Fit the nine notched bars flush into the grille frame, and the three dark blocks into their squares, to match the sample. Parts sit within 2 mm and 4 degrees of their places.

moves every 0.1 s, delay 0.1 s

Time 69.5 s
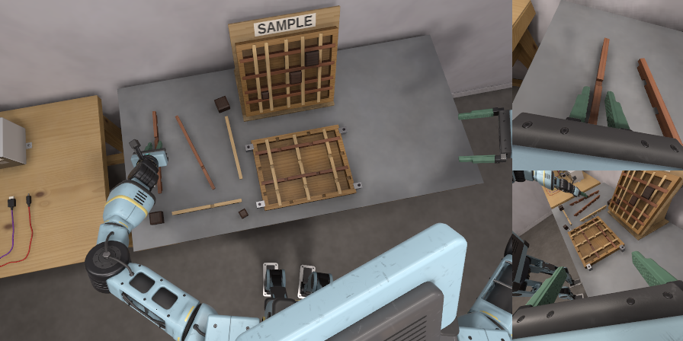C577 R628694318419558511516503599110e668699243 L400776338490568572599500514027e408694236

L500504500
hold
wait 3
L499500499
hold
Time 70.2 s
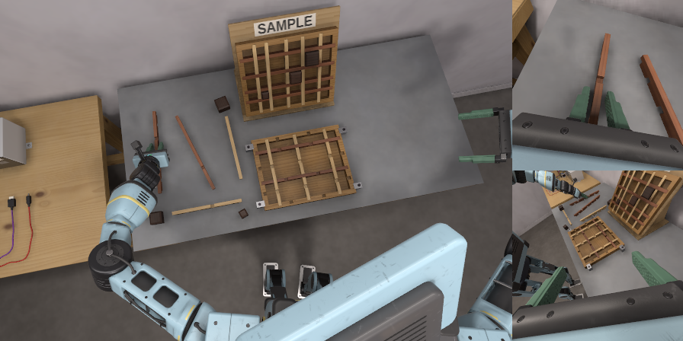C577 R628694318419558511516503599110e668699243 L400777338490568572599500514027e408695236

hold
hold
L500500500500500500473
hold
hold
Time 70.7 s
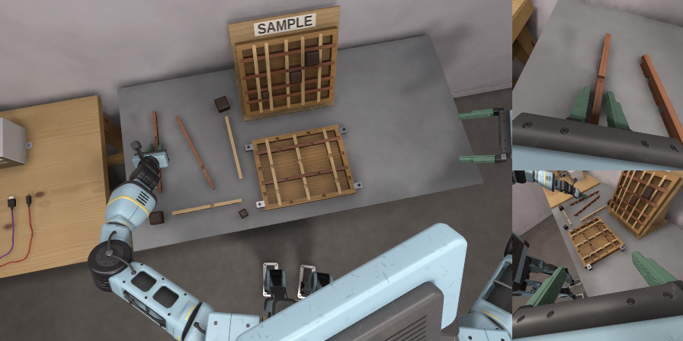C577 R628694318419558511516503599110e668699243 L400777338490568572599500514017e408695236

hold
hold
hold
L500495500
L500486500e497490497
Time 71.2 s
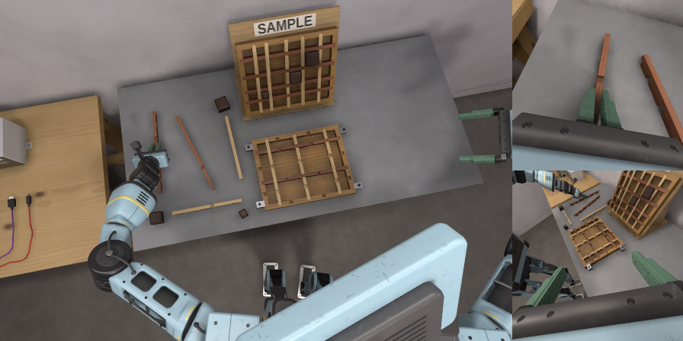C577 R628694318419558511516503599110e668699243 L400777338490568572599500514011e408694236

L507474498501502501500e493483492
L518463495501505501500e490480485
L532464491500510501500
L547472489500514501500
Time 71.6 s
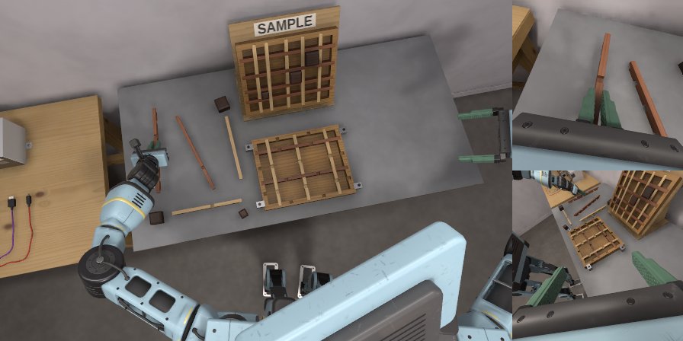C577 R628694318419558511516503599110e668699243 L405764337493567574600501509011e404687230

L556483486501517501500
L560488486501518501500
L561492485501518501500
L562494485502518501500
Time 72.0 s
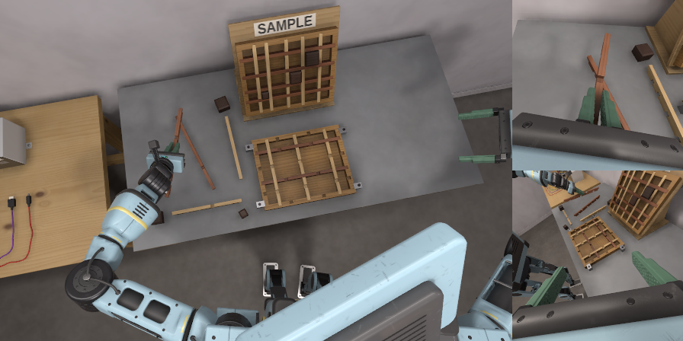C577 R628694318419558511516503599110e668699243 L430757331510567574599503484011e402686225

L560497484502518501500e502497506
L561498484501519501500
L561499484501519501500
L561501484502518501500
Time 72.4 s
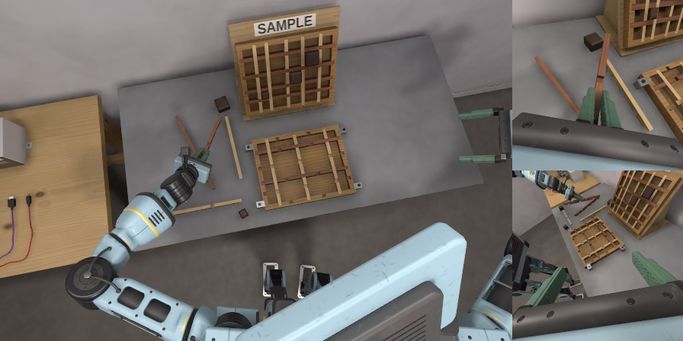C577 R628694318419558511516503599110e668699243 L457755324529565570590505457011e404686229

L560500484502518500500
L560500483502518500500e511500522
L560499483502518500500
L560499483502518500500
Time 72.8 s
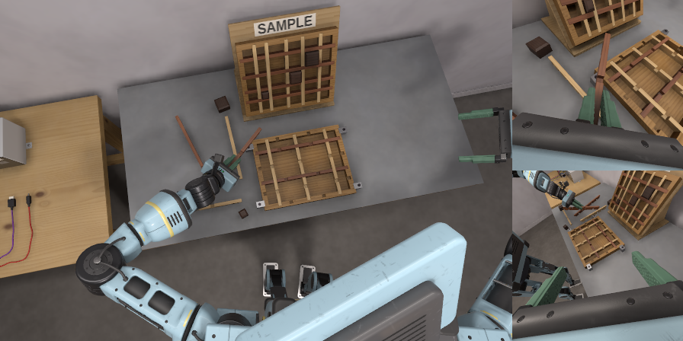C577 R628694318419558511516503599110e668699243 L484755318547563562575508435011e408686239

L560502482501518500500
L560501482502518500500
L560501483502518500500
L559503483502518500500
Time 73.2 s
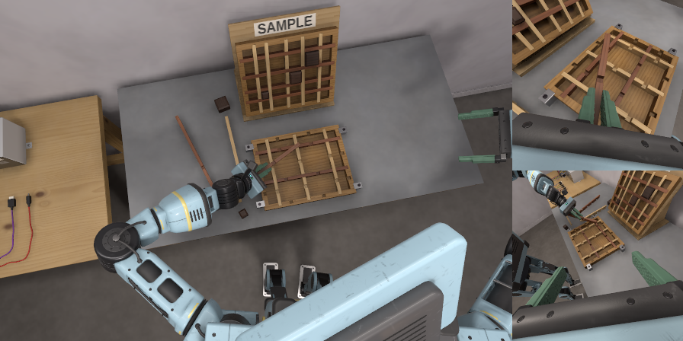C577 R628694318419558511516503599110e668699243 L511756310562562548554510417011e418689252

L558504482502517500500
L556505482502517500500e536501531
L551508484502516499500e537499529
L541510488501513499500e532503522
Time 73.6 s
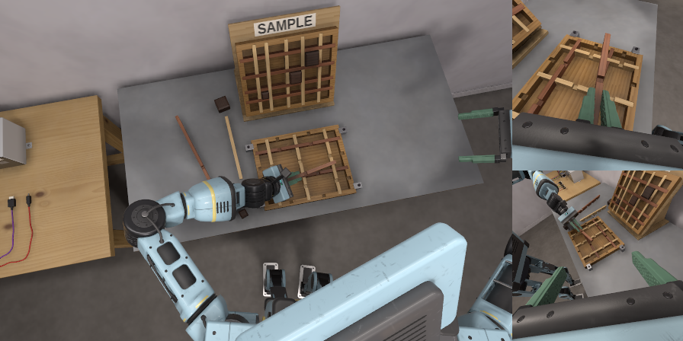C577 R628694318419558511516503599110e668699243 L537758303573561532530513406011e433690266

L526513492500508500500e522508513
L511512496e510510505
L502509498
L499505500
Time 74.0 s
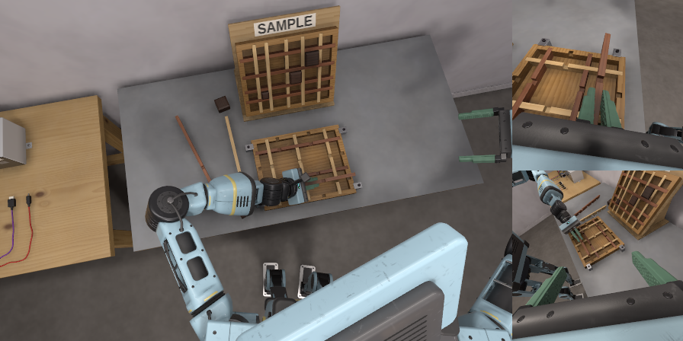C577 R628694318419558511516503599110e668699243 L546763300576560525521513403011e439694269

hold
hold
hold
L501503501501501500500
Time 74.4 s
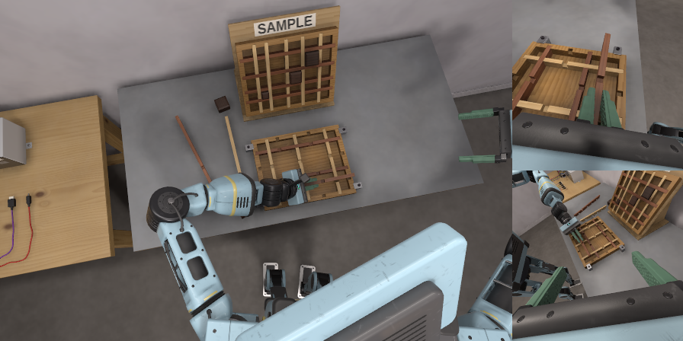C577 R628694318419558511516503599110e668699243 L546764300576560525521513403011e439694269

L502507503
L502508502
L500506501
L498504500
